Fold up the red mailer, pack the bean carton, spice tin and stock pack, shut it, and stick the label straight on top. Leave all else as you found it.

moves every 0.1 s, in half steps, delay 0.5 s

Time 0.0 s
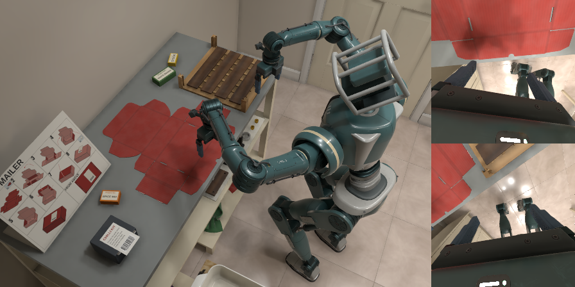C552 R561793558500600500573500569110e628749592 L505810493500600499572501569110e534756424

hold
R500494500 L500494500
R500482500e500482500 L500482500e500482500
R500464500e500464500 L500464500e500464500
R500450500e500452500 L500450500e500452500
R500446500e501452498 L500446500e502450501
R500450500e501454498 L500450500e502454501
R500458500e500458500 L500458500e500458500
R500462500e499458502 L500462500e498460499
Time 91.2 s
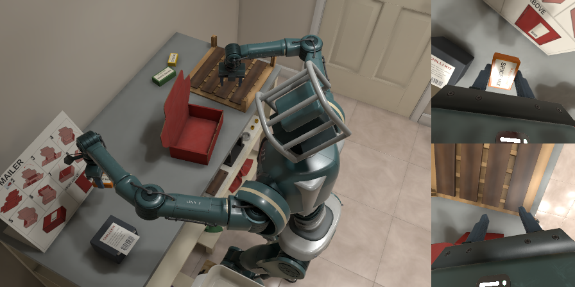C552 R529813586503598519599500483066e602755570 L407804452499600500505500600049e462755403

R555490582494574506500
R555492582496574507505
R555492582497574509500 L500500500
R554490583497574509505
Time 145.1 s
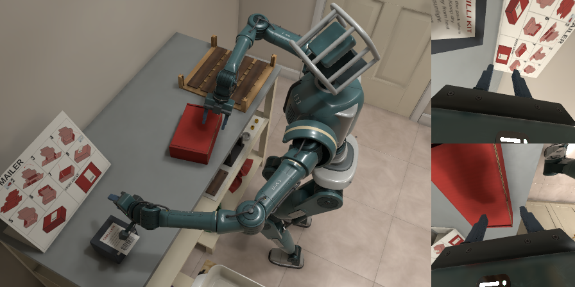C552 R506813521478595479596517476070e550751600 L422802425429549550455413520041e535773397

B488510497
B479517495
B471524493
B465529491
B461533489
R501500498 B458535488
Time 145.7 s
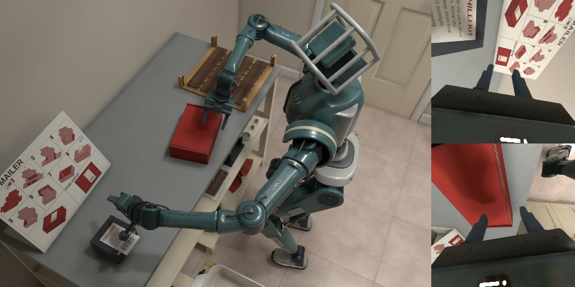C552 R507813520478595479596517476070e552751598 L422802425429549550454413520041e536773395

B456536488
B457535489
B461532490
B466529491
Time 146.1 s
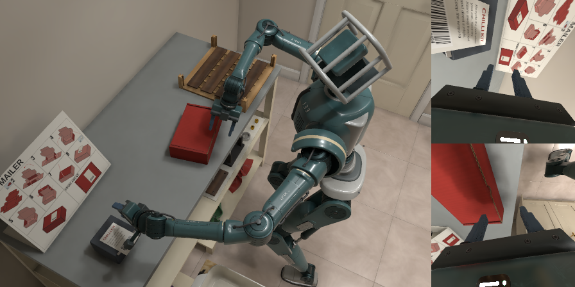C552 R516813509478595479595517474070e564751585 L429802415430549552455413521041e543773382

B472523492
B479517494
B488510497
hold
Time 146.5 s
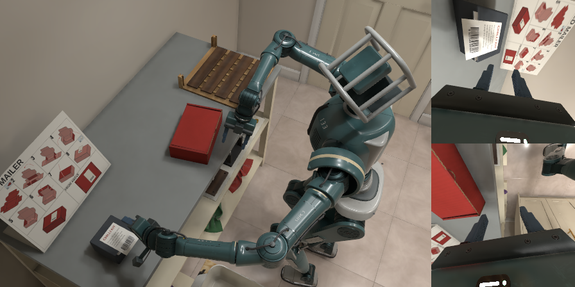C552 R529813493477595480594517470070e579751567 L439802402432549554456413522041e552773365

hold
hold
hold
hold
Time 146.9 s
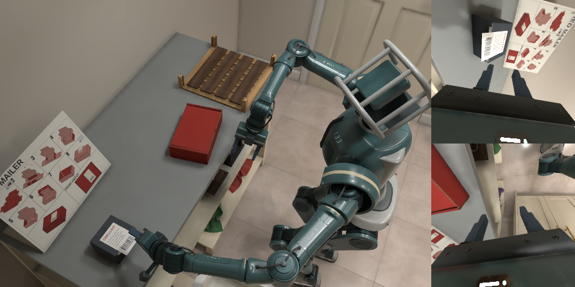C552 R536813483476595481593517469070e586751559 L444802394433549556456413523041e555773357

hold
hold
L500528500
L501558498
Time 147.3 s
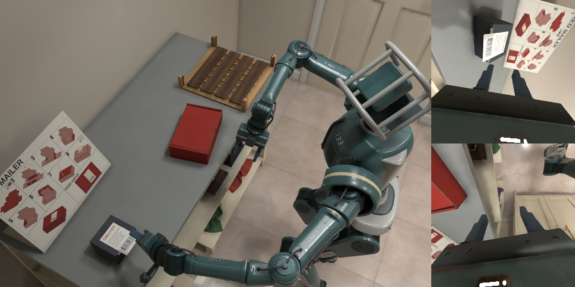C552 R536813482476595481593517468070e586751558 L444802393433549556456413523041e556773356

L501576498
L499568497
L500542500
L500516500
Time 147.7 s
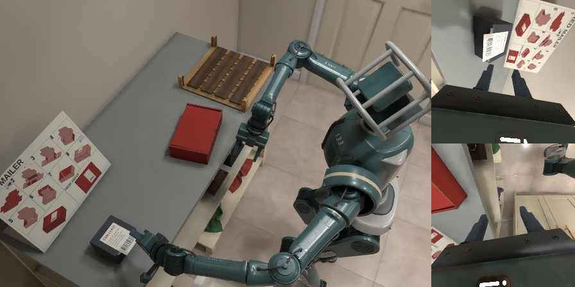C552 R536813482476595481593517468070e587751558 L445804393433549556456413523041e556773356

hold
hold
hold
L487510506500502500500
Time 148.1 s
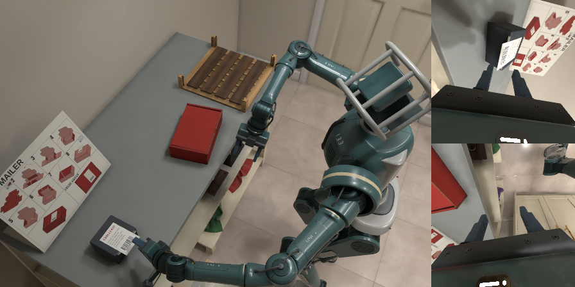C552 R536813482476595481593517468070e587751558 L444817393433549556456413524041e555779358

L473520510500502500497
L472522516
L476516515500500500496
L480512516
L480510516500500500488
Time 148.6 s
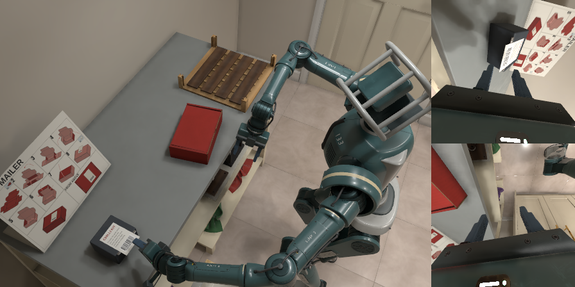C552 R536813482476595481593517468070e587751558 L444817393433549555456413524041e554779359

L485502512
L492492506500500500484
L495488503
L492488504500500500484
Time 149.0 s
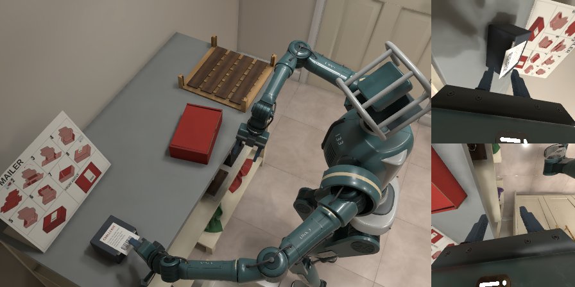C552 R536813482476595481593517468070e587751558 L439821396434549556456413524037e549782367

L492488504
L493488502
hold
L496496501
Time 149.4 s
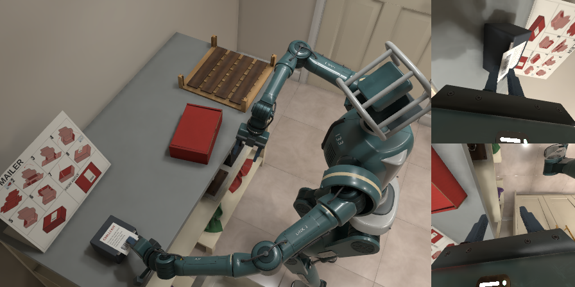C552 R536813482476595481593517468070e587751558 L436821398434549557456413524012e546782370

hold
L499500502
hold
hold
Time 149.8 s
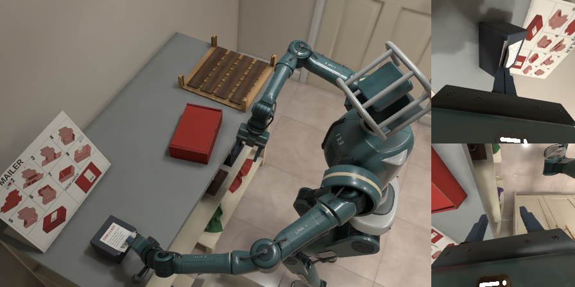C552 R536813482476595481593517468070e587751558 L435819398434549557456413524000e545781371

R535476503 L500484500
R571452507 L500464500
R591438511 L500442500
R591440511 L501434498498500499500
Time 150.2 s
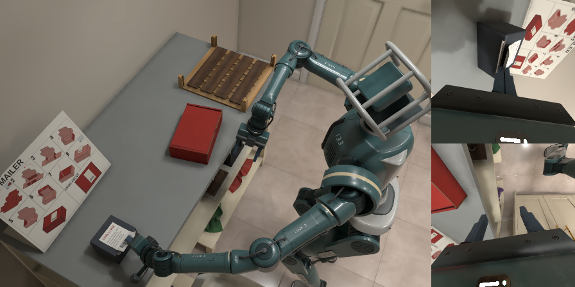C552 R536813482476595481593517468070e587751558 L435819399434549557456413524000e545781371

R589440511 L498428499
R590440509 L500428506
R590442509 L506436540500496500500
R585446510e544460521 L513446576499494502500e509466484
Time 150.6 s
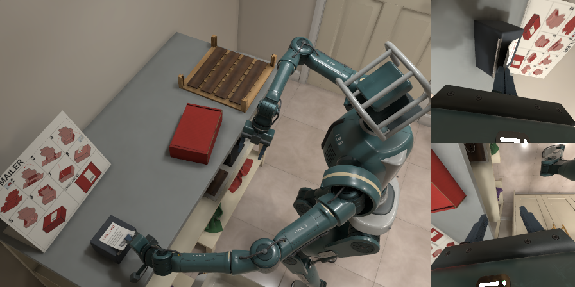C552 R545807483476595481593517468070e592746563 L435814399434549557456413524000e546779370

R554466508 L521458600499494502500
R522486503 L527464602500494500500
L529472602500496500500
L531474603500496500500
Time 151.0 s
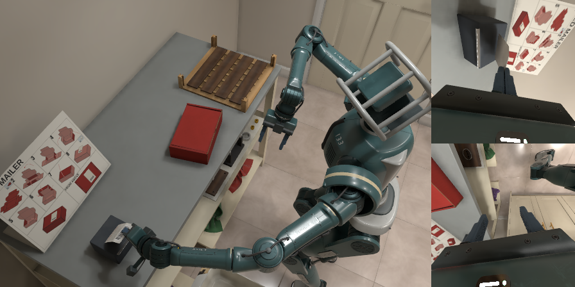C552 R564794485476595481593517468070e600738569 L435799400434549556456414524000e546772367

L535478602500494500500
L535480602500494500500
L536486601500494500500e484470528
L538488601500494500500
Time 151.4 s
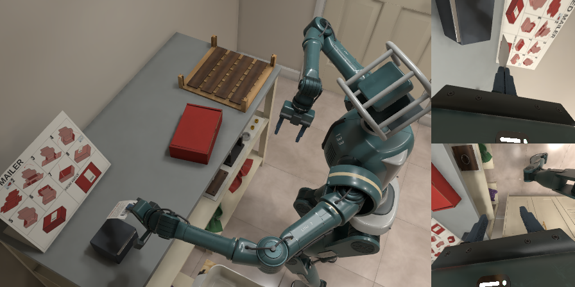C552 R573788486476595481593517468070e604735570 L439790420431549554455413522000e547766366

L540490600500492500500
L542492601502492501500
L542496601502494501500
L546500602500494500500
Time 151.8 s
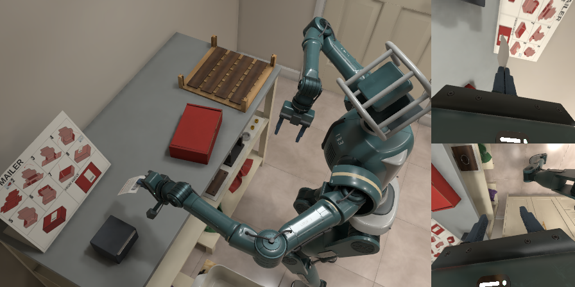C552 R573788486476595481593517468070e604735570 L446786442430549551455413521000e544760370

L546502602500494500500e476490566
L547504600502494501500
L549506599502494501500
L550510597500494500500
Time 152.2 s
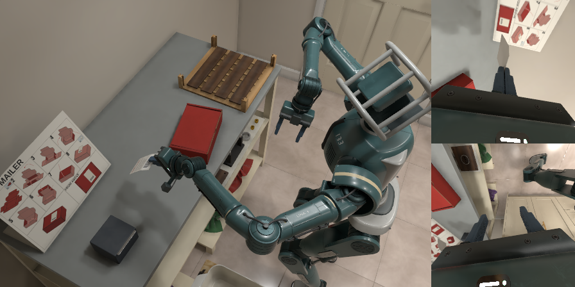C552 R573788486476595481593517468070e604735570 L453784460428549548454413519000e541757377

L552512597500494500500
L554516598500494500500
L552520596499494502500e496504589
L555524594499496502500e501506593
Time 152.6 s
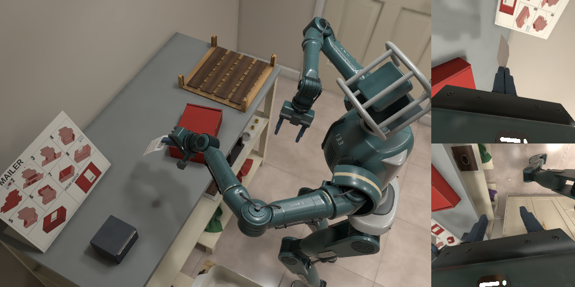C552 R573788486476595481593517468070e604735570 L464785485426549545453413517000e535756394

L556528590500496500500e506510589
L559534587500494500500e512516590
L561538583502494501500e517518594
L559542577502496501500
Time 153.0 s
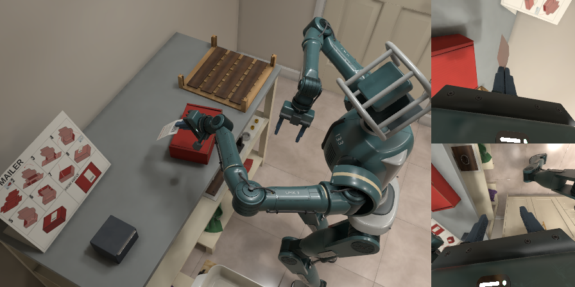C552 R573788486476595481593517468070e604735570 L475788505424549542452414515000e533758412

L537528546
L513510517
hold
L500500500500500500500
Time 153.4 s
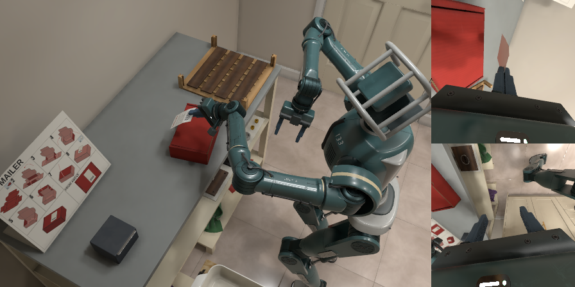C552 R573788486476595481593517468070e604735570 L486794524422549539452413513000e535760431

hold
hold
hold
L503518505
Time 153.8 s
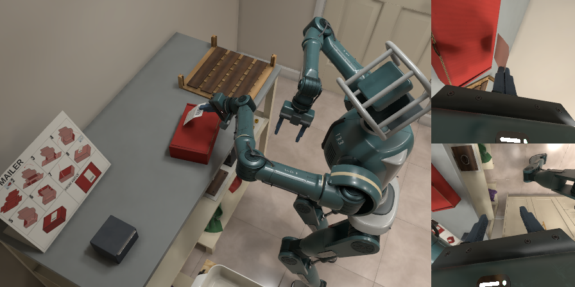C552 R573788486476595481593517468070e604735570 L492799532422549538451413512000e537762438

L508534509
L509544511
L510540508
L514536503
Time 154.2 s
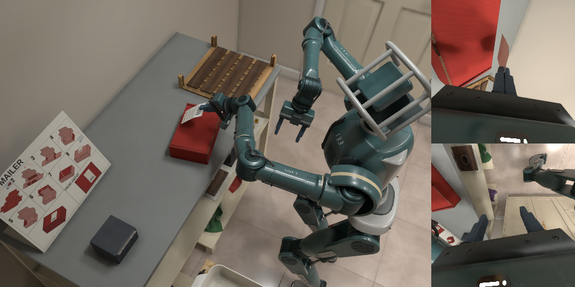C552 R573788486476595481593517468070e604735570 L492799532422549538451413512000e537762438

L518534497
L518530496
L514528496
L509528497
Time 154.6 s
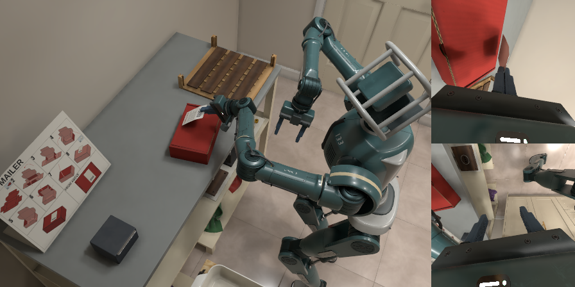C552 R573788486476595481593517468070e604735570 L494806534422549538451413512000e537767440

L509528499
L509524499
L507524498
L505522497
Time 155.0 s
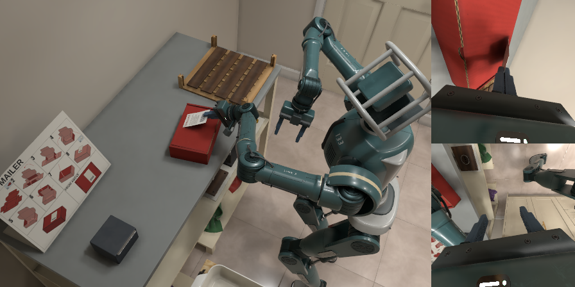C552 R573788486476595481593517468070e604735570 L497813534422549538452413512000e537770440

L503520499
hold
L502506501
hold
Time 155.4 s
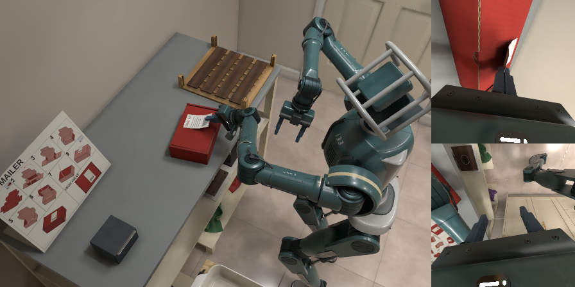C552 R573788486476595481593517468070e604735570 L499818533422549538451413512000e538773441

hold
L498500499498500499514
L497494501500500500500
L496492501
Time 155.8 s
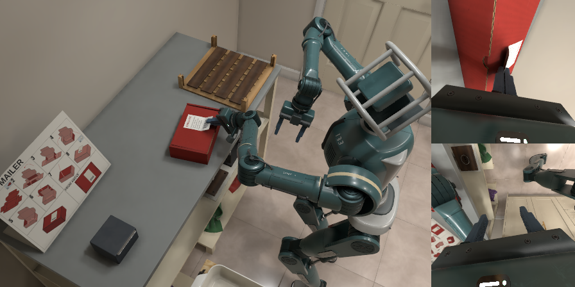C552 R573788486476595481593517468070e604735570 L499821533421549538452413512000e538774441

L503498499
L515492492
L528484486
L534478482
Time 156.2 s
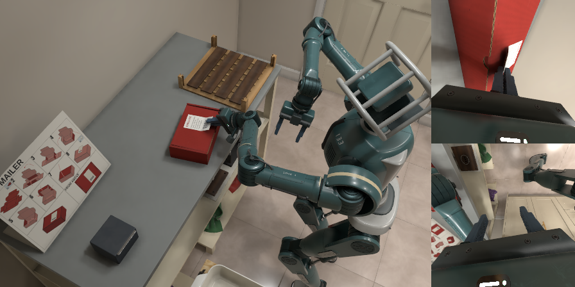C552 R573788486476595481593517468070e604735570 L499820533421548538452413512012e538774441

L531476483499500496500
L511474493497502478500
L488470504493506458500
L475466511492508447500
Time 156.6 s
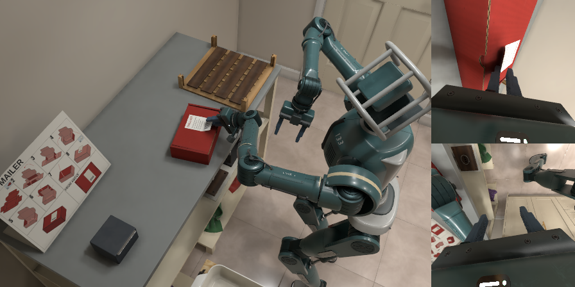C552 R573788486476595481593517468070e604735570 L502819532421548538452413512014e537773439

L474468515492508449500
L458484518496506467500
L438504521
L423520521
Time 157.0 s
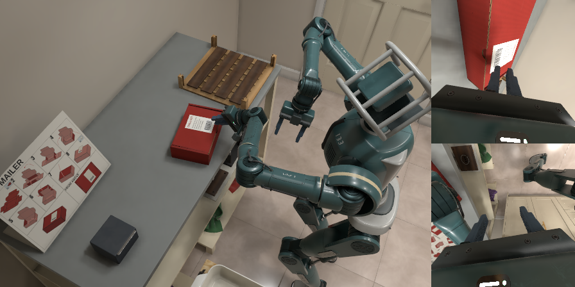C552 R573788486476595481593517468070e604735570 L504813530430560538440421514014e536769436

L425526521500502500500
L425530521
L432534520
L456540513
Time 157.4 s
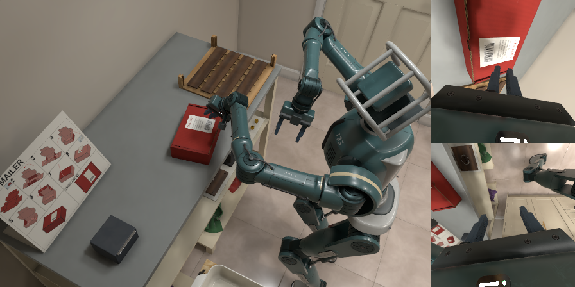C552 R573788486476595481593517468070e604735570 L495809534449576539423439519014e537766439

L484542503
L505512497
L517480493
L539480490
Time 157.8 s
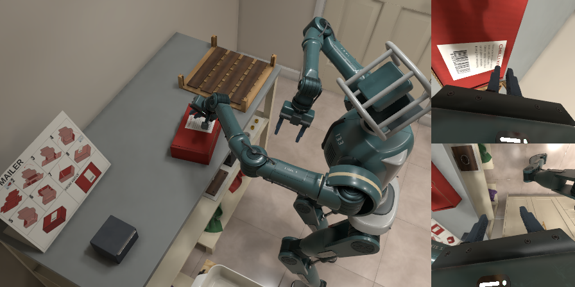C552 R573788486476595481593517468070e604735570 L480815538449577540423439520014e542771450

L554496484
L540520488
L516528495
L509502499
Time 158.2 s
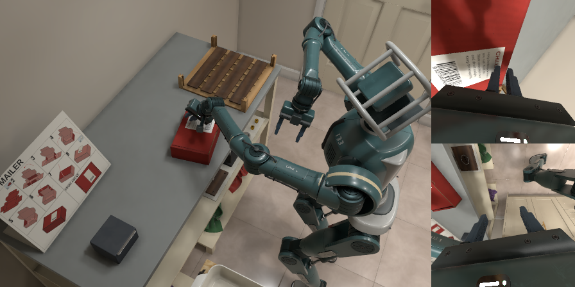C552 R573788486476595481593517468070e604735570 L479818538449576540424439520014e542772450

L518468496
L539468490
L554492484
L540524488
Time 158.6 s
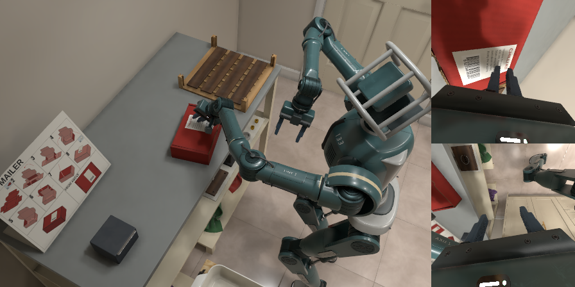C552 R573788486476595481593517468070e604735570 L487820536449576540424438520014e539772443

L514542496
L502536501
hold
hold
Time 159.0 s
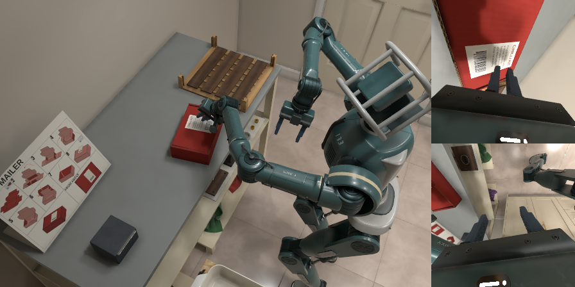C552 R573788486476595481593517468070e604735570 L494816534449576540424438520014e537769439

hold
L506480496499500497503
L511450487499500497518
L524436466500500500500
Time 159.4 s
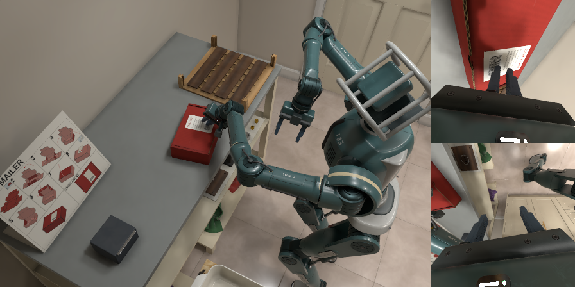C552 R573788486476595481593517468070e604735570 L496821533448576540424438519014e537772438

L540442442500500500520
L550452432
L551454430500498500520
L553454431
L549458436e496466442
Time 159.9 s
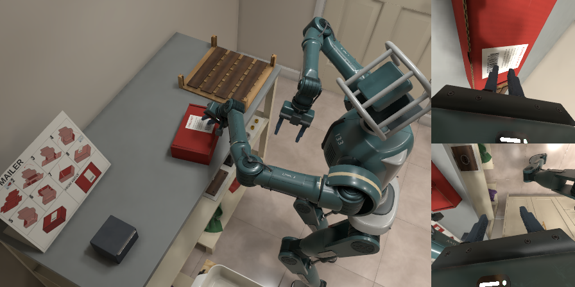C552 R573788486476595481593517468070e604735570 L498814532449576540424439520030e535767434

L530474460e499474464
L511490485e499492483
L501500498
hold
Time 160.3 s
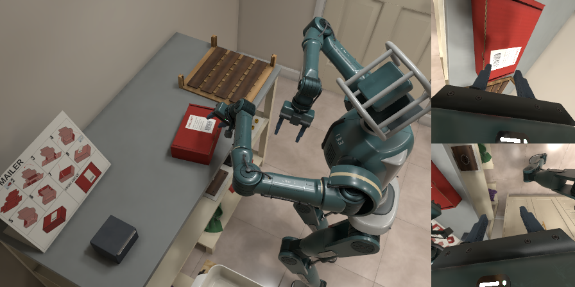C552 R573788486476595481593517468070e604735570 L508804518448576540424438519059e533762420

hold
hold
hold
hold
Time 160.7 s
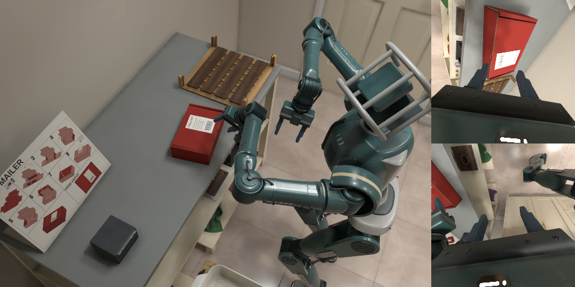C552 R573788486476595481593517468070e604735570 L514799511448576540424438519060e532759415

hold
hold
hold
hold
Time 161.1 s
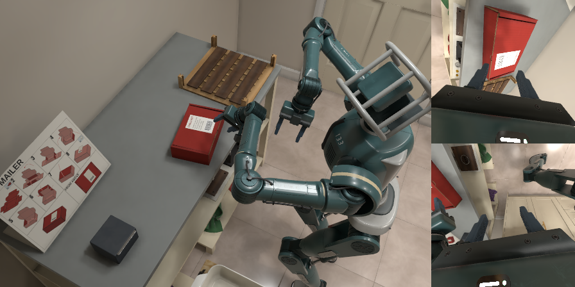C552 R573788486476595481593517468070e604735570 L514799511448576539424438519060e532759416

hold
hold
hold
hold
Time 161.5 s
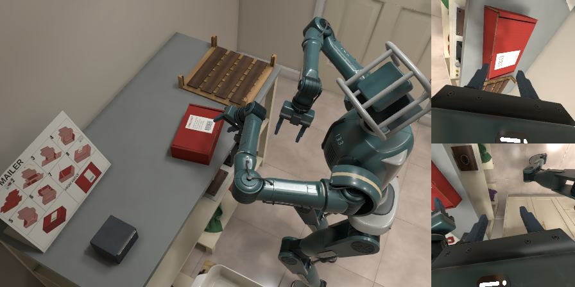C552 R573788486476595481593517468070e604735570 L514799511448576539424438519060e532759416

done
